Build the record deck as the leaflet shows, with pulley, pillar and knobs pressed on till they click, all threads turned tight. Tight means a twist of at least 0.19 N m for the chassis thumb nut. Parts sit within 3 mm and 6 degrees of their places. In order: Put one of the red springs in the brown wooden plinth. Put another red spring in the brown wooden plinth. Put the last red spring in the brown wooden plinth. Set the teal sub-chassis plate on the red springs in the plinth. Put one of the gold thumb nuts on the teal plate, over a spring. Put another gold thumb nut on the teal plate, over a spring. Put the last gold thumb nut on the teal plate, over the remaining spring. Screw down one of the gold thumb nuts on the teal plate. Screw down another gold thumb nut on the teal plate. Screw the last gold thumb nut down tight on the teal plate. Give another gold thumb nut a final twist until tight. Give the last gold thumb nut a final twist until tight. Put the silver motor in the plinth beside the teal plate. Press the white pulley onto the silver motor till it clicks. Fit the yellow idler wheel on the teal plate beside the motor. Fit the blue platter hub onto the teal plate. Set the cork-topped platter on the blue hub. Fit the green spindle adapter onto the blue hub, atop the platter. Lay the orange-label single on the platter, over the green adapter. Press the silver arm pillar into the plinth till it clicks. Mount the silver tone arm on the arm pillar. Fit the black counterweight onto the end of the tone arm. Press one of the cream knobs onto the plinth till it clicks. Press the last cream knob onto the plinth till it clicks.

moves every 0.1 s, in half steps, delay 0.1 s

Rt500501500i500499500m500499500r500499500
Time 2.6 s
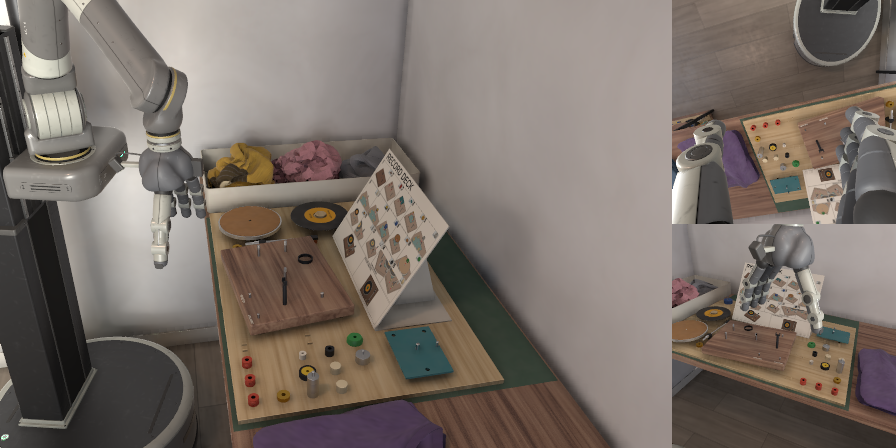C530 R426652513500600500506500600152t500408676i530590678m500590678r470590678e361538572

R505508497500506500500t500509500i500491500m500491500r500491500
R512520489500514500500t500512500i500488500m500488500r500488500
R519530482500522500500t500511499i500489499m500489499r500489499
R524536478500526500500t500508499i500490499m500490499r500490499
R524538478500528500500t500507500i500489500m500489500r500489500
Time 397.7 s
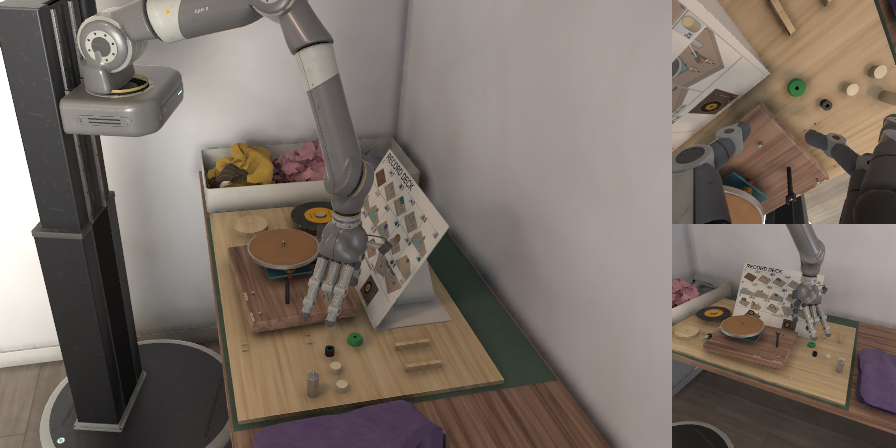C530 R511705536499600500457499410065t500445676i530625657m500533662r470619662e473559583

R526542460t500512492m500498498
R524546468500498500500t500512487
R518542480t500512484
R508530488500498498500t500510491m500498500
R501518494t500509499i500497502m500487495r500503497
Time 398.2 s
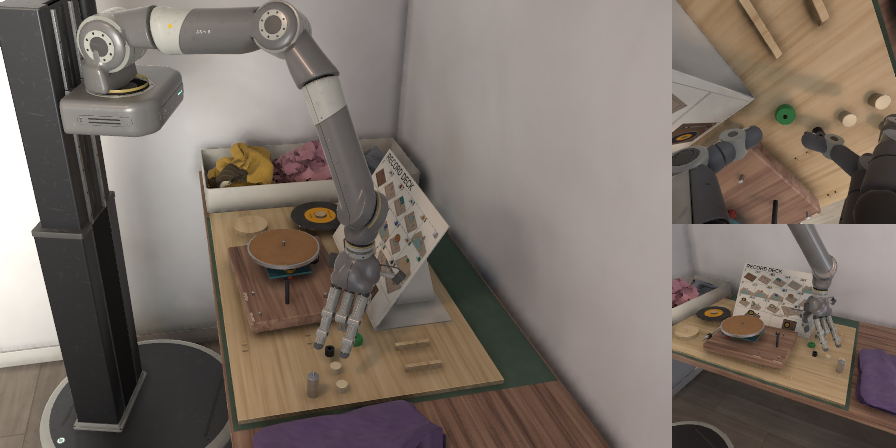C530 R516716528499600500459500409046t500462662i530625657m500532660r470619662e474572578

Rt500497503i500500499m500500501r500506495
R502502502t500499497i500501499m500503501
Rt500499496
Rt500501498i500501500m500499499
Rt500507499i500494505m500485494r500498502
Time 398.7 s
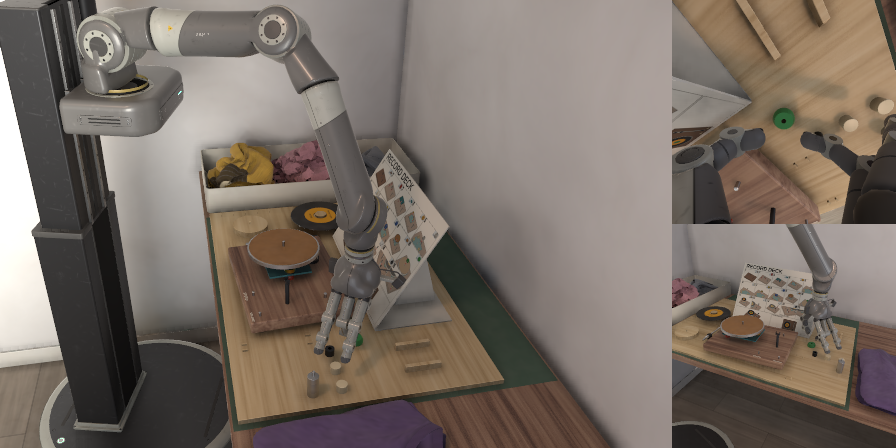C530 R516717528500600500459500409042t500465658i530625656m500531660r470624658e474574577

Rt500498500i500499500m500499500r500500499
Rt500500499i500501499m500504502
Rm500509503r500502498
hold
R500506500
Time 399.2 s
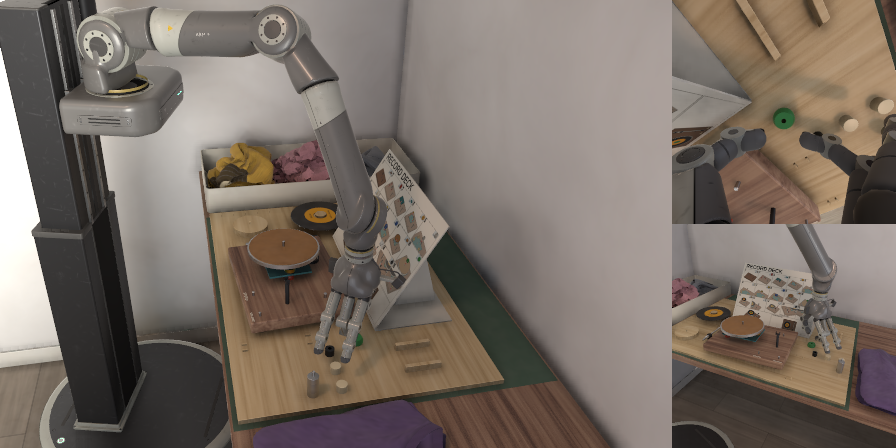C530 R516717528500600500459500409040t500466658i530625656m500530660r470624657e474573577

R502522502500494500500
R502538502500492500500
R502548500500494500500
R502546498
R500532500
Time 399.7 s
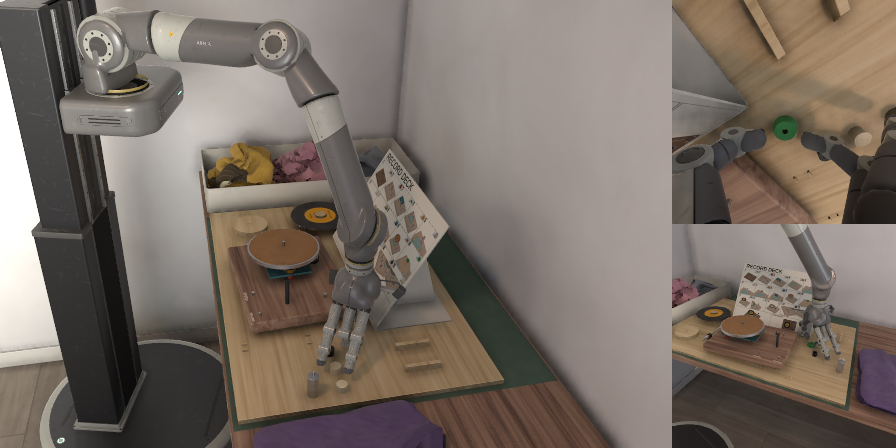C530 R517727528500600500463500407041t500466658i530625656m500531660r470625657e474583575

R500518500
hold
R498502500
hold
Rm500501501
Rt500507500m500496500
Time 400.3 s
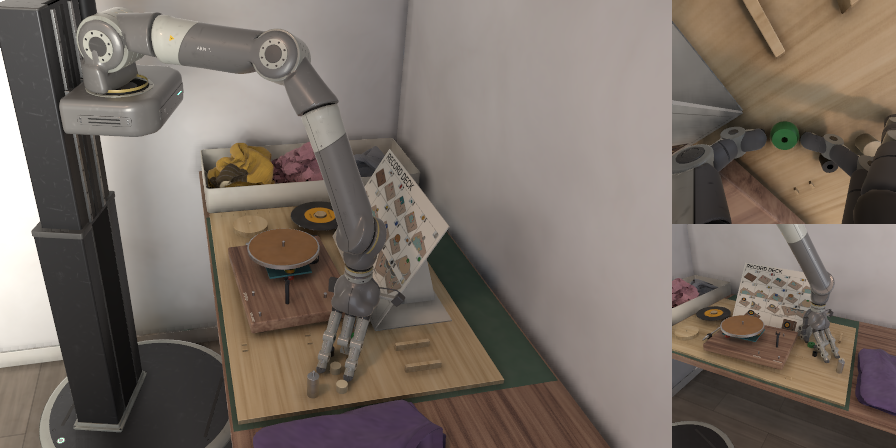C530 R517730528500600500463500407041t500466658i530625656m500531659r470625657e474584574

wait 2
Rm500496500
Rt500498500i500499501m500499500
Rt500500499i500495504m500496499r500496504
Rt500502498i500493506m500493497r500493506
Ri500493506r500493506
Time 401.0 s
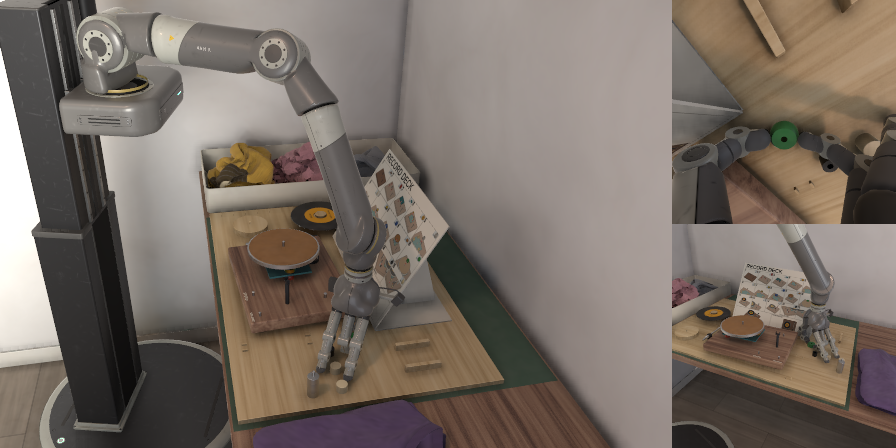C530 R517730528500600500463500407033t500471658i530624658m500527660r470624657e474584574

Rt500505499i500492506m500493498r500492506
Rt500503499i500492506m500496499r500492506
Ri500492506m500497500r500492506
Ri500492505r500492506
Rt500502500i500492505r500493505
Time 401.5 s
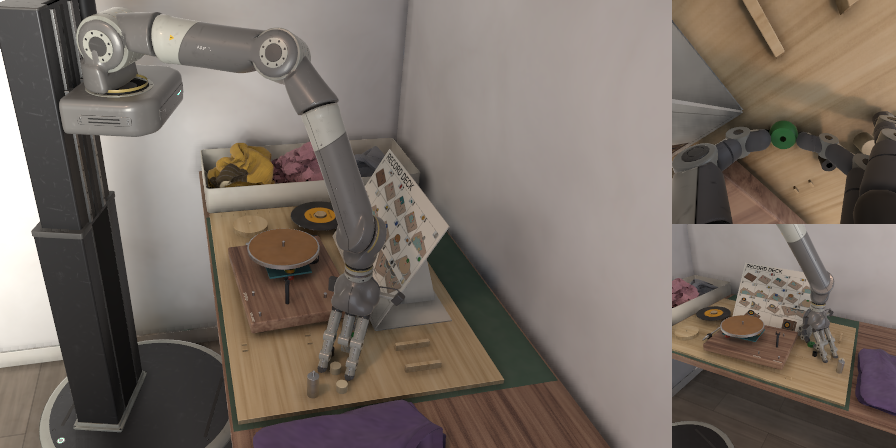C530 R517729528500600499463499407030t500472657i530616664m500526660r470616664e474584575

R500504502t500503500m500495499r500495503
R500496502
R500476502
R491452506t500504499i500496503m500495498r500495503
R470424515i500496503m500494498r500494504
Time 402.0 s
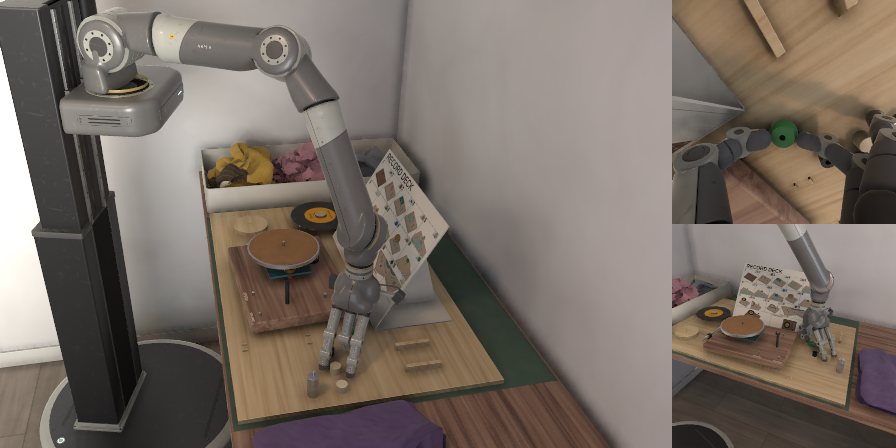C530 R517727528500600499463499407029t500472658i530609668m500525660r470611667e475582576

R447412530t500505498i500494504m500493498r500492505
R427416549502502500500t500506497i500493504m500492497r500492505
R412426564502504502500i500494503r500493504
R408438577500504502500i500494503r500494503
R411450589500504502500i500494503
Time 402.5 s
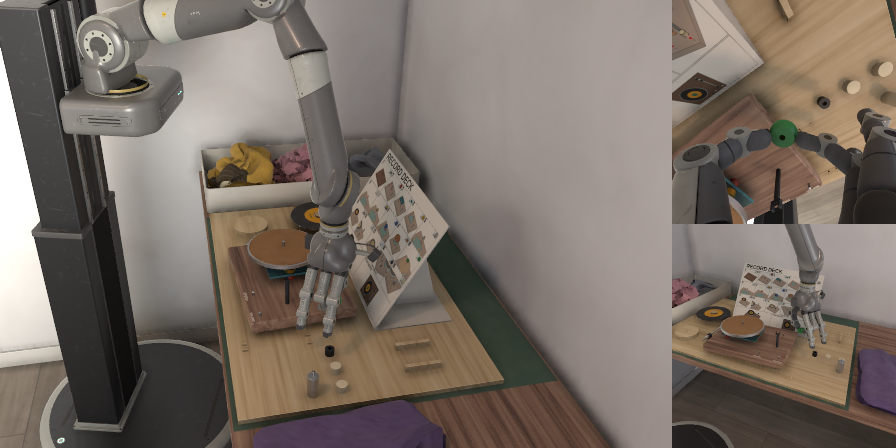C530 R501706538501600500462500408029t500472658i530602673m500525660r470601673e470552580

R415460600500504502500r500496501
R425468608501504504500
R437478614501504504500i500498501r500497501
R448488616502504502500
R460500607
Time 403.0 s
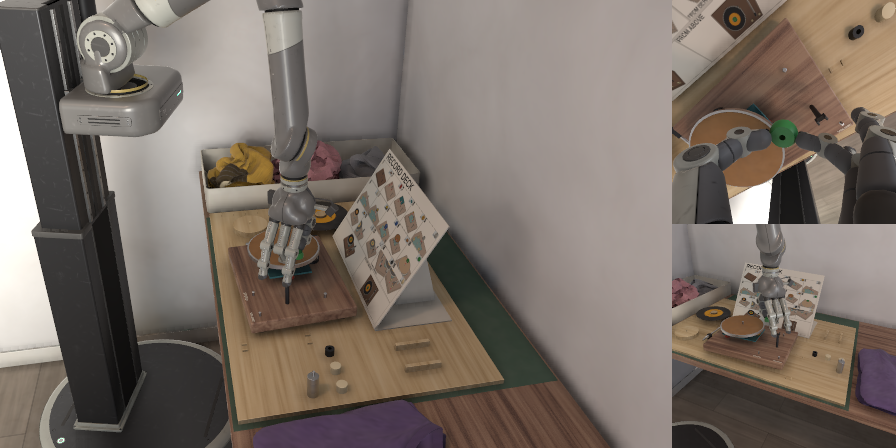C530 R479695569501600500458500409029t500472658i530596676m500525660r470595676e460530590

R473510592500502502500
R483520571500502502500
R491524551
R495522526
R500516508
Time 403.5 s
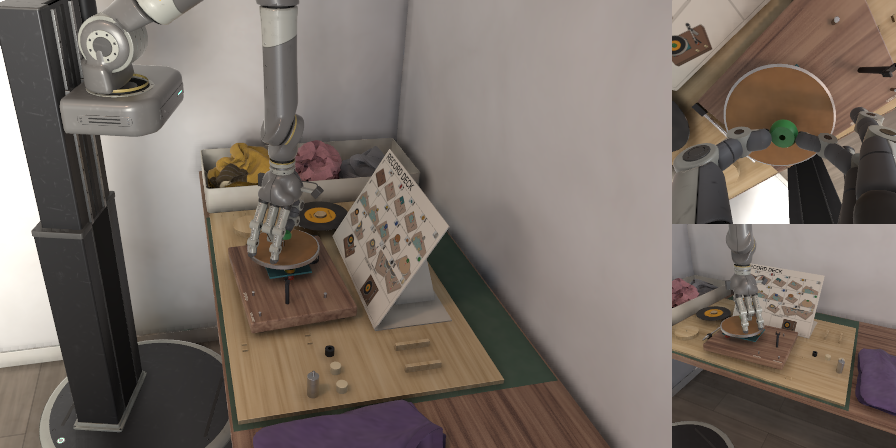C530 R473698588500600500456500410029t500472658i530595676m500525660r470594676e461531594

R500508502
hold
R500500500
hold
hold
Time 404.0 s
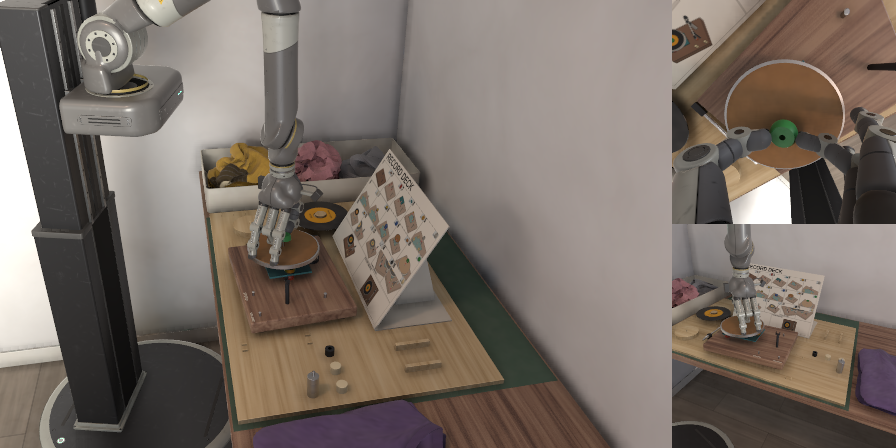C530 R473700590500600500456500410029t500472658i530595676m500525660r470594676e462533592

hold
hold
hold
R496504499
R496508499
R498510498
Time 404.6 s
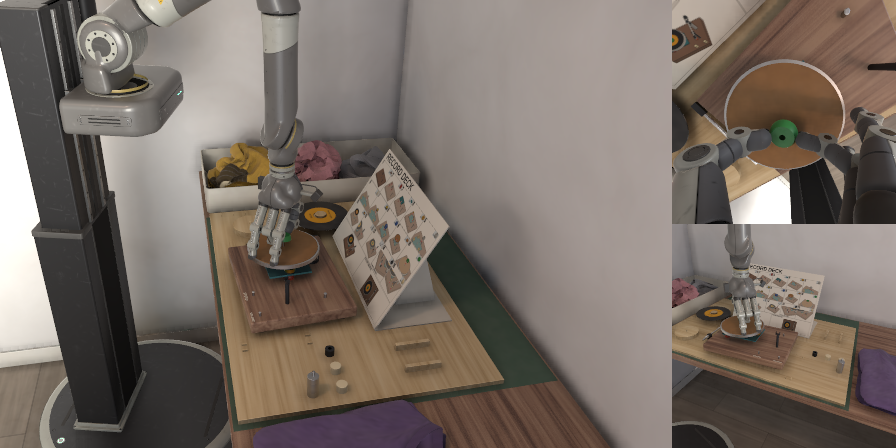C530 R472701590500600500456500410029t500472658i530595676m500525660r470594676e463534590

R500510500
R498512502
R498512500
R500512500
R500512500
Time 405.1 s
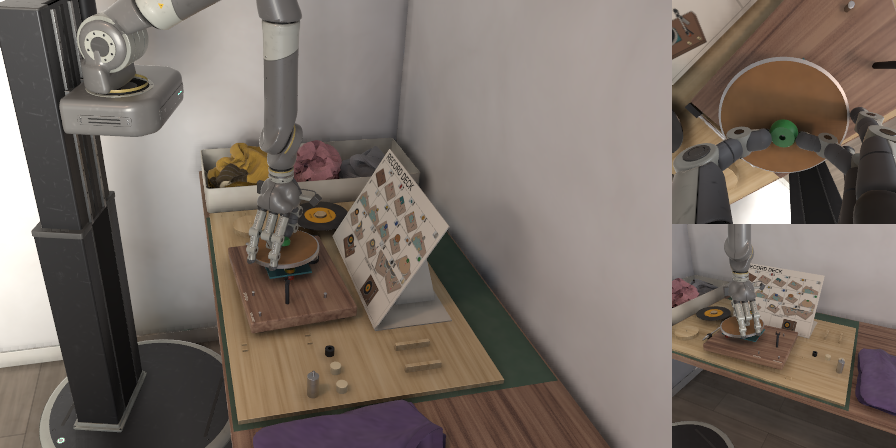C530 R472704589500600500456500410029t500472658i530595676m500525660r470594676e464537587

R498512500
hold
hold
R500500500
hold
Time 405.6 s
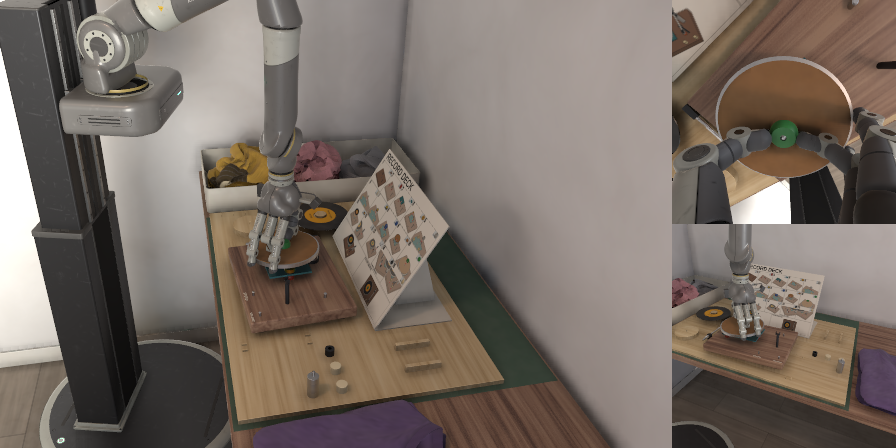C530 R472706590500600500456500410029t500473658i530596676m500525660r470594676e464538586

hold
hold
R500500500
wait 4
Rt500503499m500495499
Rt500501500i500499500m500499500
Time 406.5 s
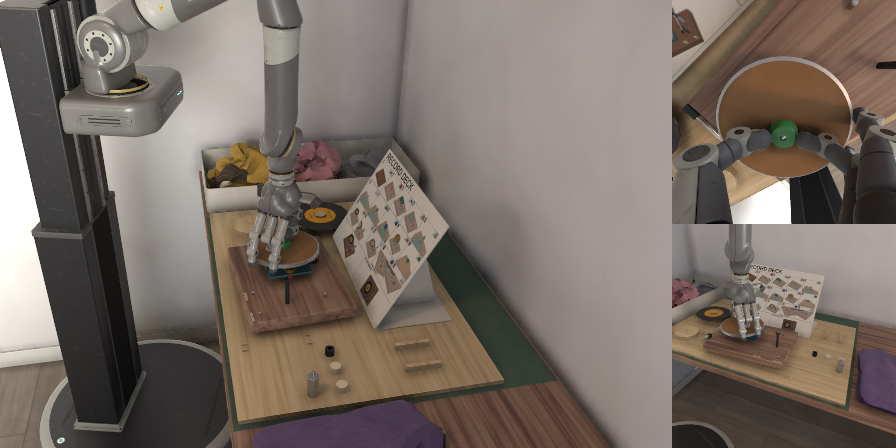C530 R472706590500600500456500410029t500473658i530596676m500525660r470594676e464538586

Rt500499500i500500501m500501500
Rt500497500i500501500m500503500
Rt500495500i500499500m500504499
Rt500494500i500506497m500505499r500507497
Ri500515492m500504500r500518490
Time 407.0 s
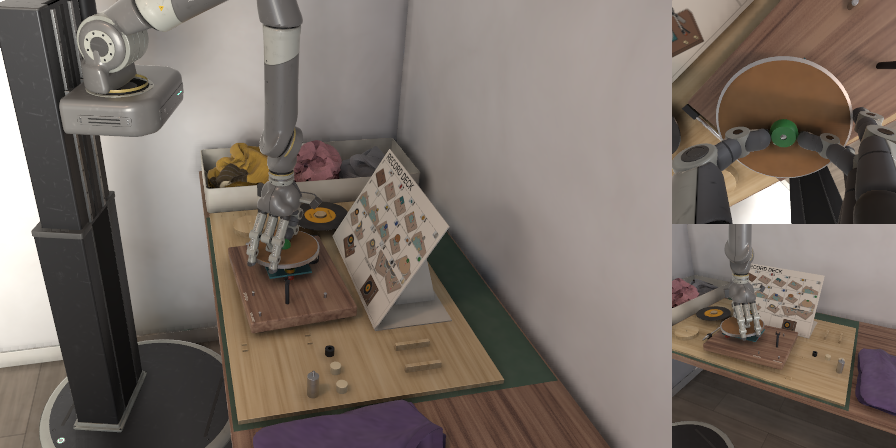C530 R472706590500600500456500410035t500470658i530596676m500528660r470595676e464538586

Ri500518489r500520489
Rt500499500i500514491r500519487
Rr500513490
Ri500507495r500509492
R500502500r500506495
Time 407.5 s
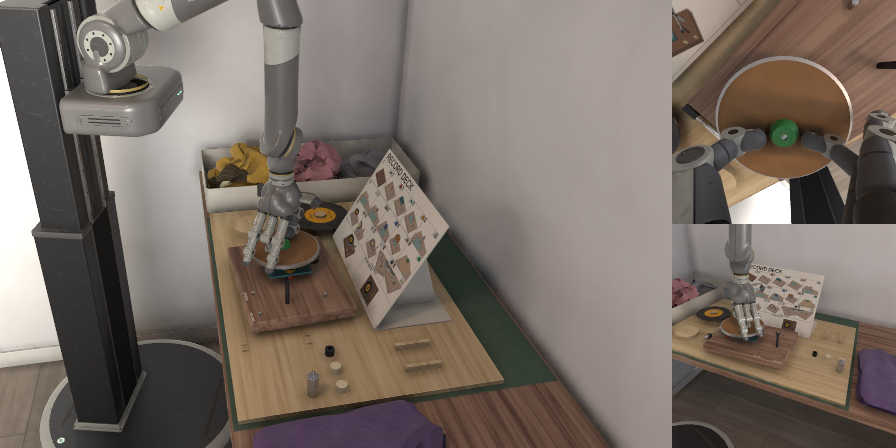C530 R472706590500600500456500410042t500466658i530614666m500531660r470618662e465538586

R498494500i500505496
R498476500i500507494
R502460508500502500500i500506494r500501500
R508456527500504500500
R515464548500506500500i500503497
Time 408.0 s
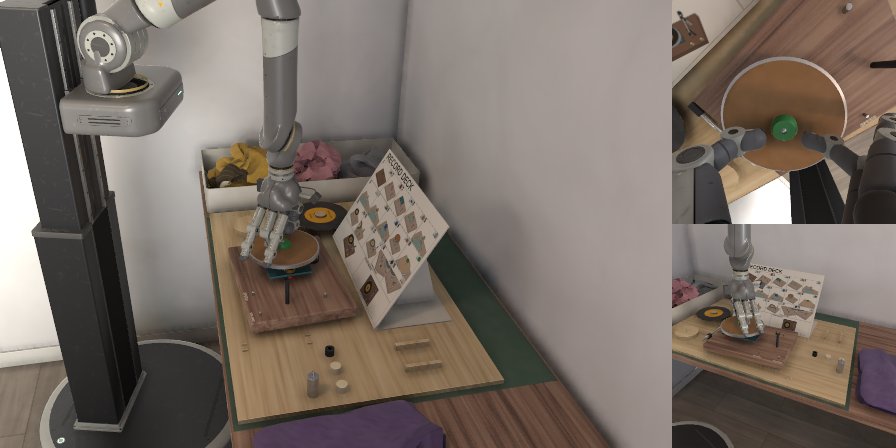C530 R472701590500600500456500410042t500466658i530622659m500531660r470625657e463533591

R522478571498508500500i500503497e488484615
R525488576498510500500i500503497e488496615
R521494567498508500500i500503497e488504597
R515498550498506500500i500503497e491506572
R511502530500504500500i500503497e493506544
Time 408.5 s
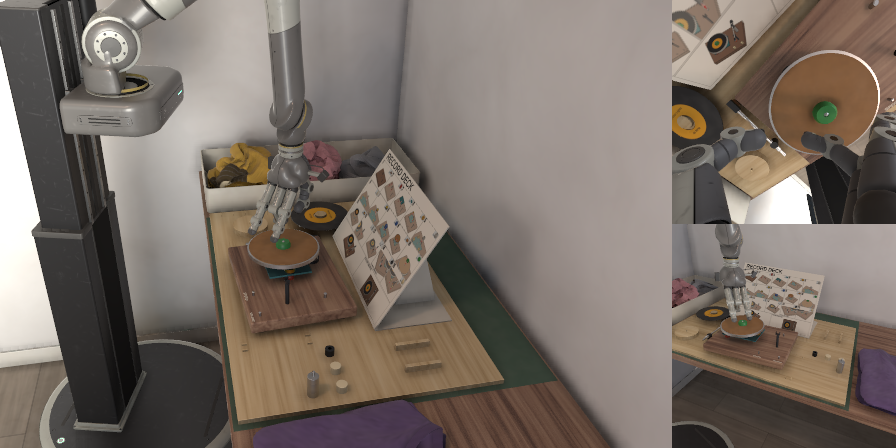C530 R478695607500600500449500414042t500466658i530619662m500531660r470625657e459529618

R505502515e497506523
R501500506i500503497e499502506
R500498502500500500500i500503497e500500498
R500500500e502500498
Ri500505496
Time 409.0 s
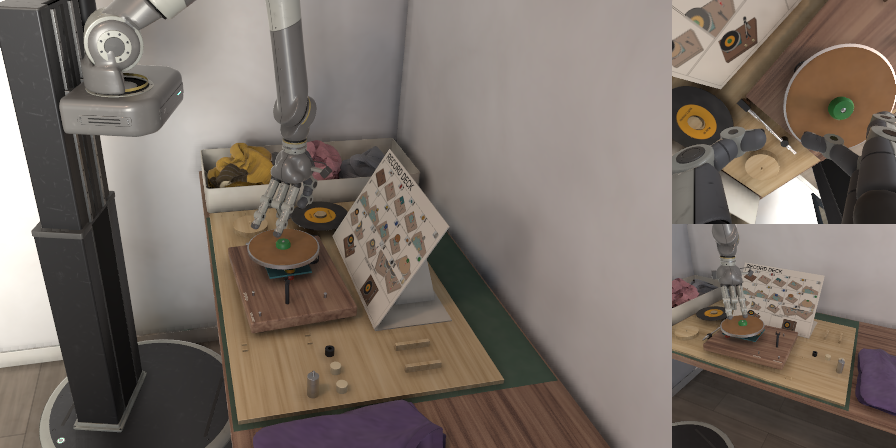C530 R479695612500600499447499415042t500466658i530616664m500531660r470625657e458530625

hold
Rt500497502i500511491m500503502
Rt500480510i500506494m500520510r500499501
Rt500451511i500502497m500552512r500498501
Rt500430502m500574501r500500499
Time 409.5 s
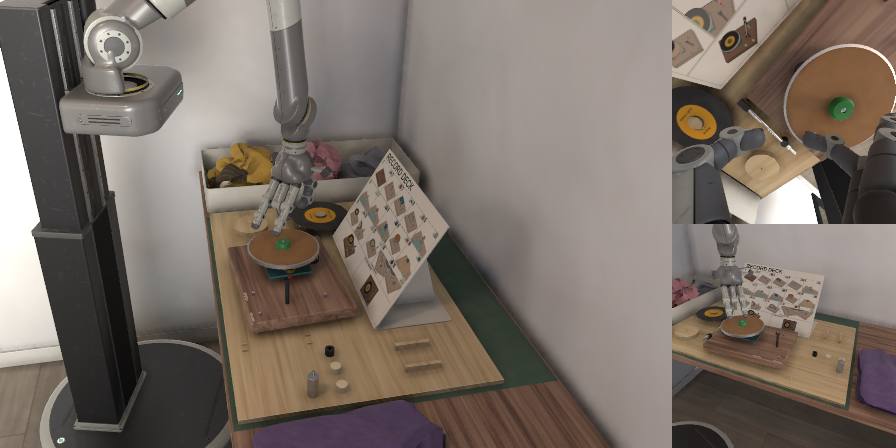C530 R479695612500600499447499415062t500457664i530622659m500543667r470624657e458530624

Rt500433490i500498500m500566490r500496501
Rt500455486i500500498r500496501
Rt500476488i500501497m500516491
hold
Rt500496497
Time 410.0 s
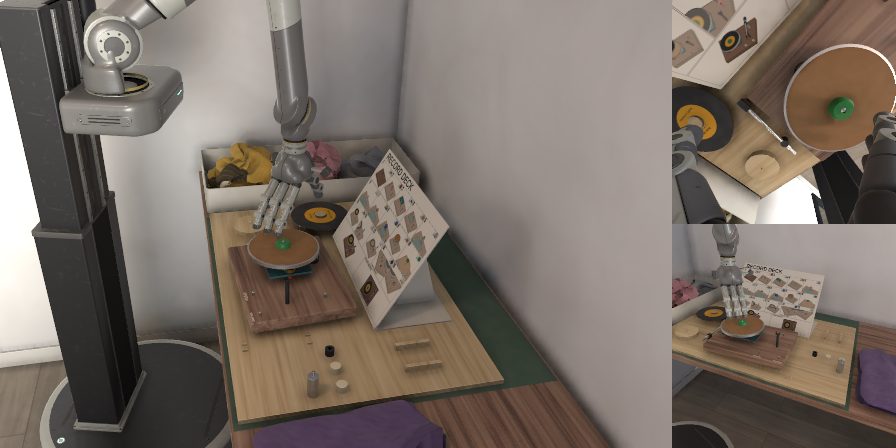C530 R479695612500600499447499415152t500383658i530617662m500618661r470617661e458530624

R502500508500502500500t500509508i500493503m500492504r500492505
R508504525500504500500t500513511i500487508m500487509r500487509
R515508550498506500500m500487509
R524512574498510500500t500502501i500500499m500499500r500500499
R529516596498512502500t500506503i500498501m500497501r500498500
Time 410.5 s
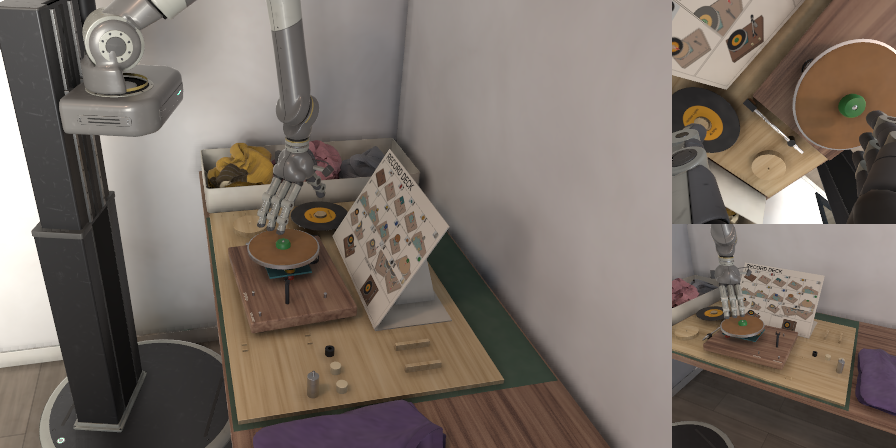C530 R481696617500600499445499417152t500390665i530608667m500608667r470607668e457532632

R534522609498514500500t500501500i500499500m500498501r500498501
R535526613498514500500t500503502i500496502m500496503r500495503
R533532612500514500500t500504503i500496502m500496503r500495503
R530536600500512500500t500506504i500497503m500496503r500496503
R527540584500510500500t500505503m500497502
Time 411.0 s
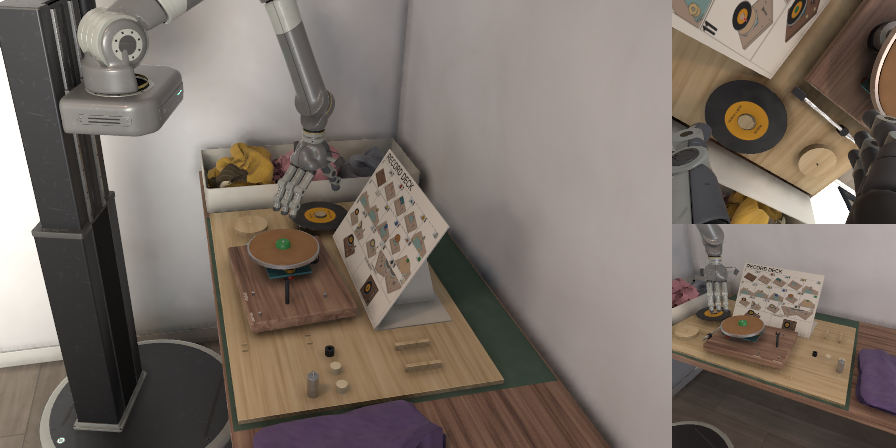C530 R490703646498600498434497425152t500394667i530605667m500604669r470603669e447546662

R521542567500508500500
R516542546500506498500t500496498m500502499r500502499
R509536525m500501500r500501500
R505524511t500496498m500502499r500502499
R501514504i500499501m500499500r500499500
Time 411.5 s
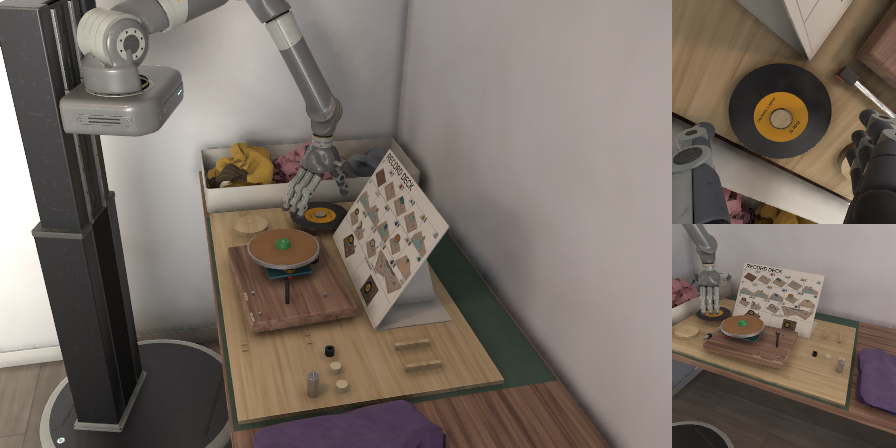C530 R495714663497600497429496429152t500396668i530604670m500603671r470602671e443562673

R500506500502502500500i500500501m500500499r500501499
Ri500500501
Ri500500499
Ri500500499m500501500
R500500500
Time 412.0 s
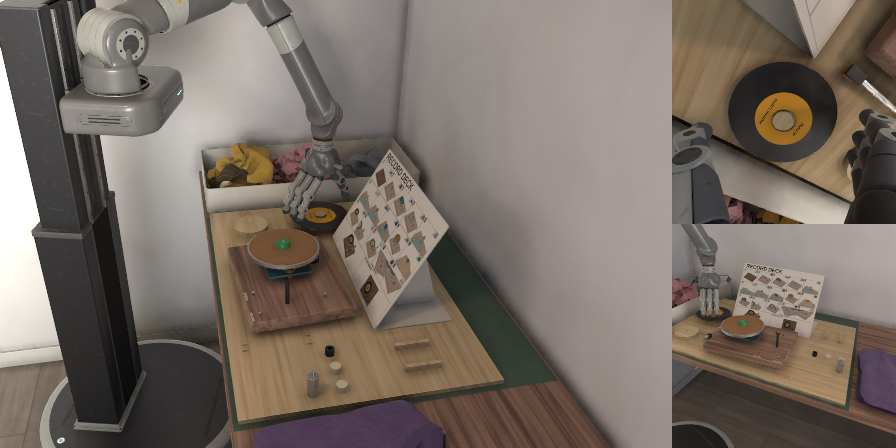C530 R495715663498600498429497430152t500394667i530603670m500603670r470603670e444563672

hold
hold
R502514498500498500500
R503530497
R503540497
R502540500
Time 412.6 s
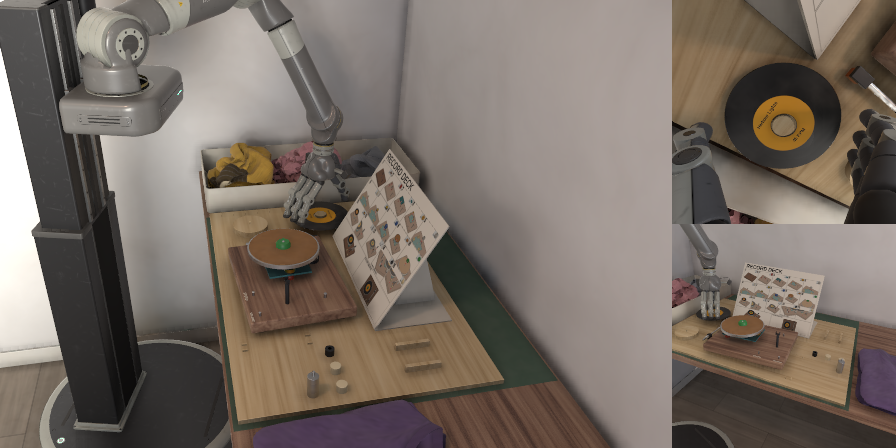C530 R496720663497600498429497429152t500394667i530604670m500603670r470603670e445566672

R500528500
R500516500
R498508498
hold
hold
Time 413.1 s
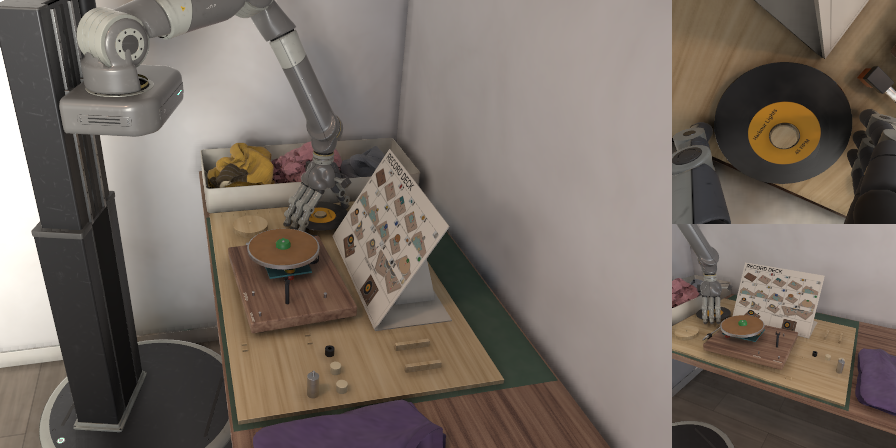C530 R495726663498600498429497429152t500394667i530604670m500603670r470603670e447572672

hold
Rt500503502i500497503m500496503r500497502
Rt500510507i500489507m500488507r500489507
Rt500510507i500488507m500488507
Rt500511507i500494504m500495503r500490506
Rt500501500i500495502m500502499r500497502
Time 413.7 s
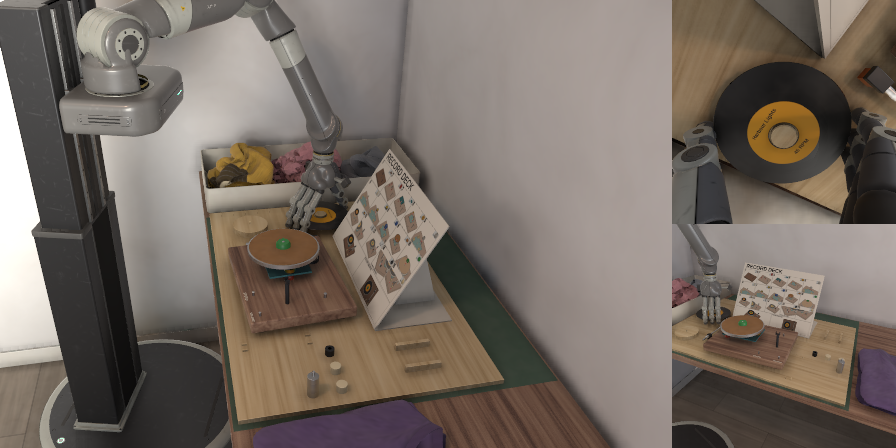C530 R495725663498600498429497429152t500400672i530594676m500596675r470594676e447571672

Rt500503501i500501499m500499500r500502499
Rt500505502i500499500m500495502r500500499
Rt500508504i500499500m500493503r500498500
R500500500i500498502m500494503r500498501
hold
Ri500497501m500494503
Ri500497501m500493503r500498501
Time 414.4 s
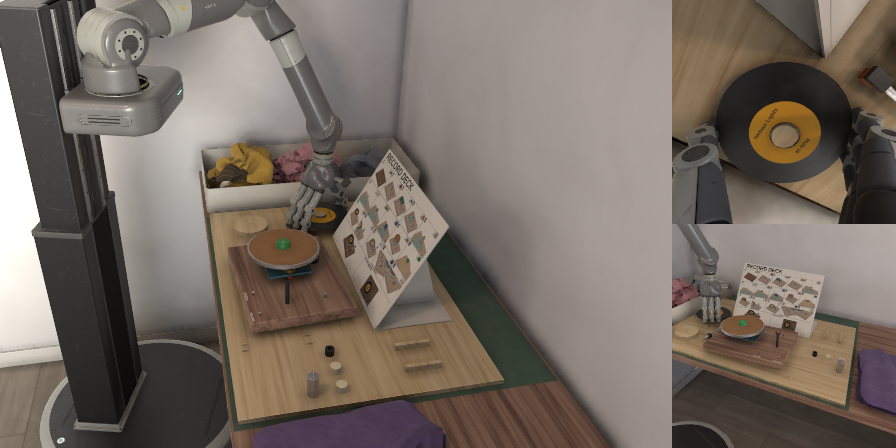C530 R496725663498600498429497429152t500403673i530594677m500597674r470593676e447571672

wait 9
R500500500
R500498500
R500496500
R500494500
R500492500
R500490498
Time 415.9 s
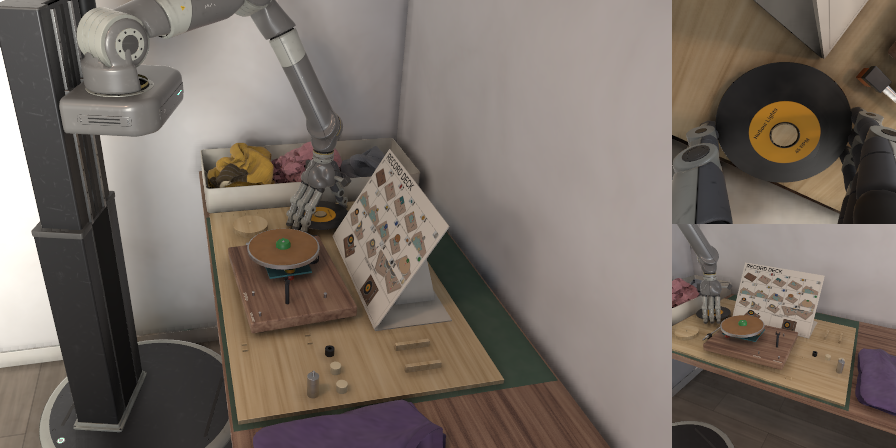C530 R496724663498600498429497429152t500402673i530593677m500597675r470593677e447571672

R500490500t500506503i500499501m500492504
R500492500
hold
R500498500
hold
hold
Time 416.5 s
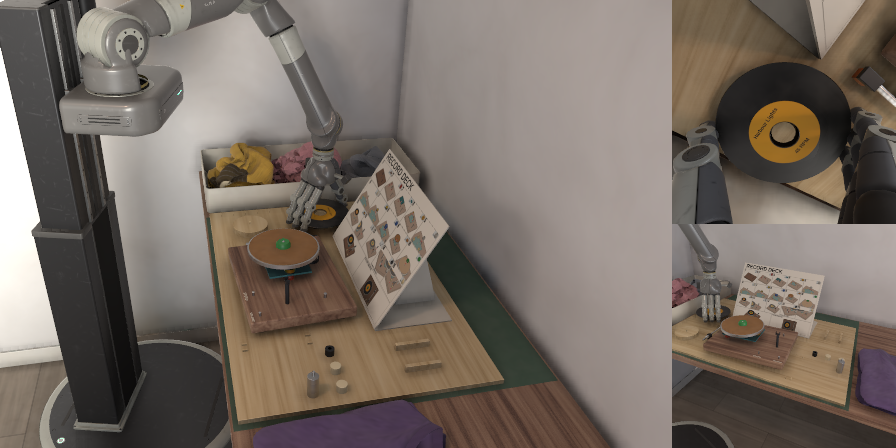C530 R495723663498600498429497429152t500402673i530593677m500596675r470593677e446569672

R498478498
R492454492
R478438474
R462432457
R453438443
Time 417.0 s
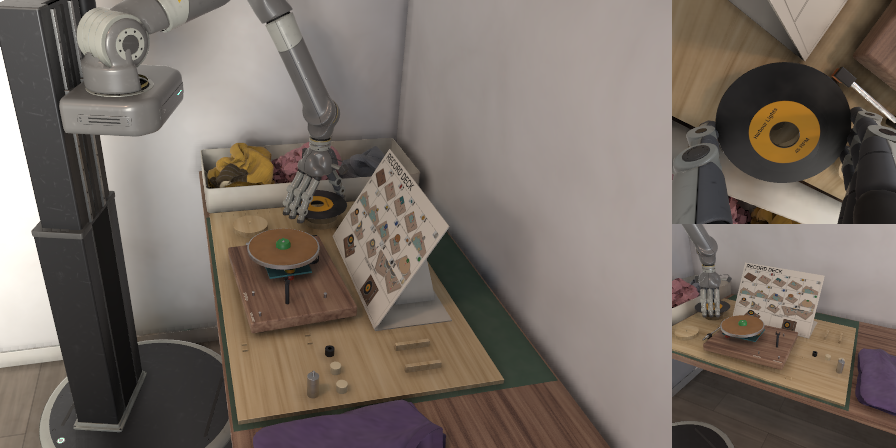C530 R491710658498600498429497429152t500402673i530593677m500596675r470593677e444555669

R448450431
R450460423
R453466418498498502500
R456472413
R462478410e532456413
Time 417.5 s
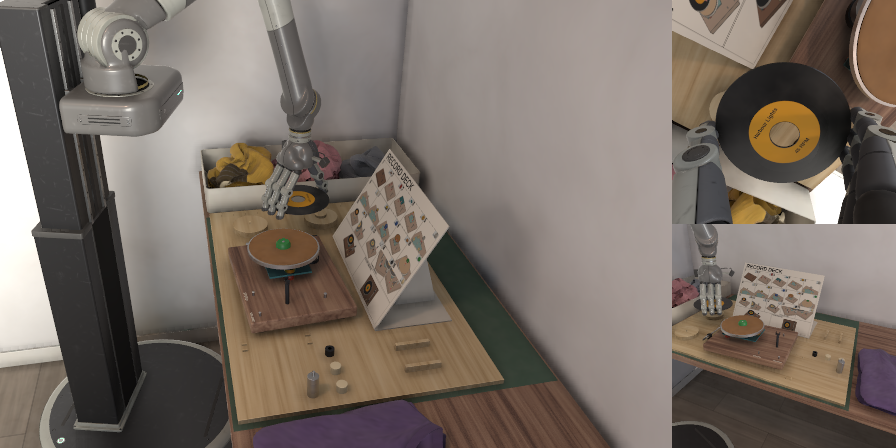C530 R478699637498600498430497428152t500402673i530593677m500596675r470593677e448538654

R469482406e538462402
R477486403i500500499m500492503r500499500e535470400
R483490401e533478399
R486492401e527486400
R495496403e522492405
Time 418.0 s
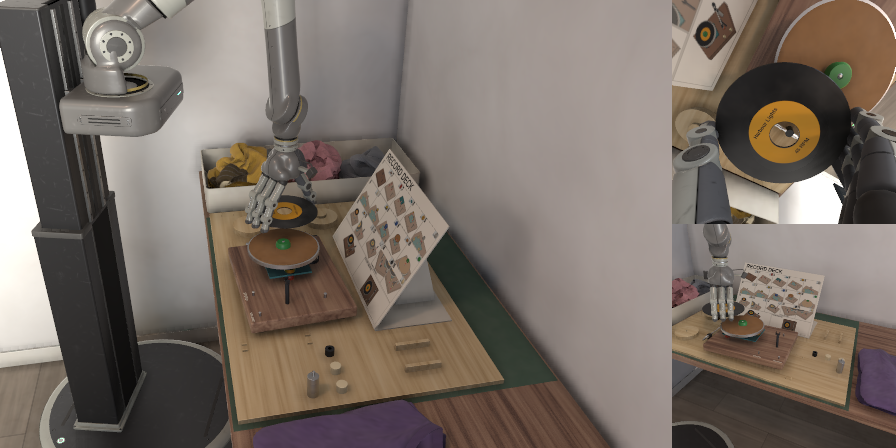C530 R472695610498600497430497428152t500402673i530593676m500596675r470592676e457530625

R502502405i500498501e520500412
R505508419e518508431
R507510437e515512448
R506512460e511512465
R504512479e508510480
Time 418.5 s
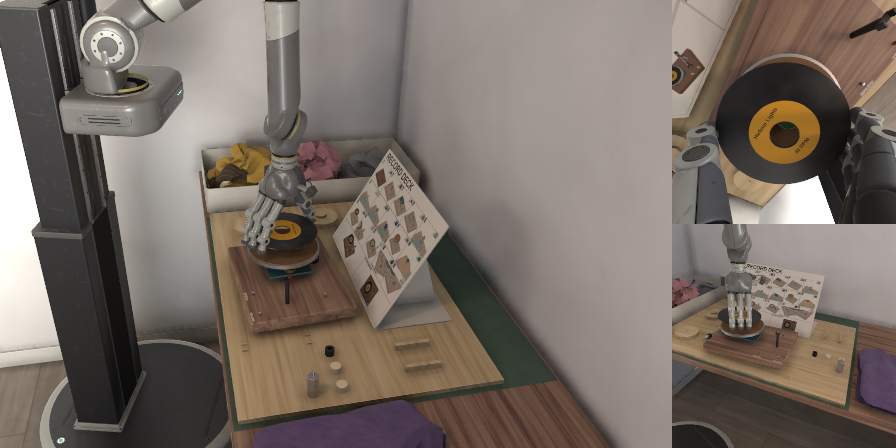C530 R473697591497600498430496429152t500402673i530593676m500596675r470592676e461531608

Re504506491
R500502500e502502498
hold
hold
hold
R500500500500498500500
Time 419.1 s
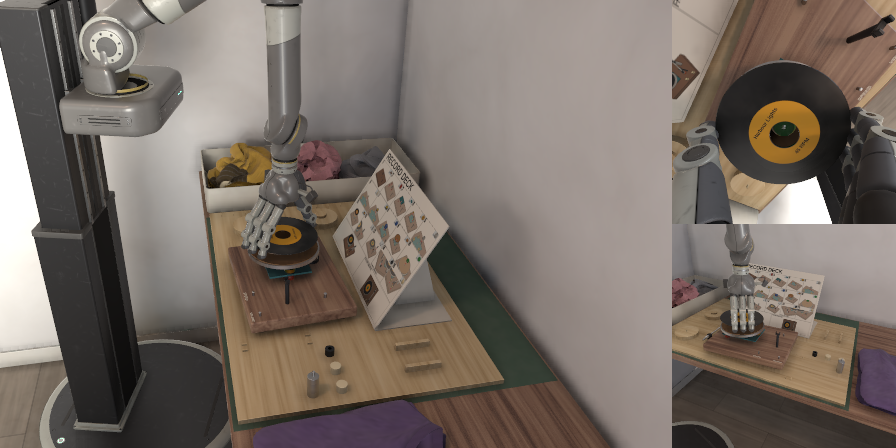C530 R473698590497600497430496429152t500402673i530593676m500596675r470592676e462532605

hold
hold
R500504498499500496500
R500508498498500492500
R502508498498500492500
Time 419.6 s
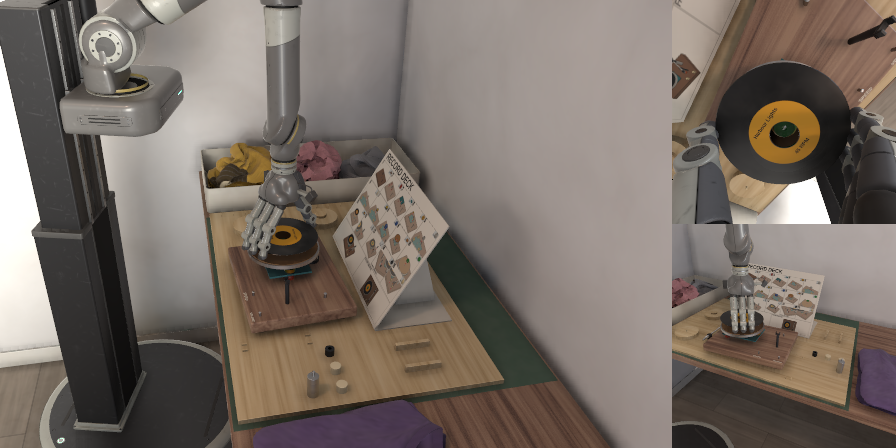C530 R473700589500600497431498428152t500402673i530593677m500596675r470592676e462532597

R502508498
R500510502e503510477
R501510504e505510487
R500510500e504510491
R500510498e504510491
